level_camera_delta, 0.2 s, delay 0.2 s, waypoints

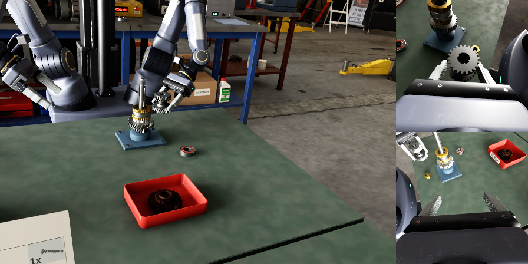R -377 395 980, 76 64 7, 10 0 -100, 105. L -79 491 1235, -53 65 -54, -71 0 70, 71. Base. Camera 1362, 4 43 90, 100 -10 0

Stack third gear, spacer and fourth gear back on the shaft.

R500500500501501500500 L500390500500500500490 B500500500
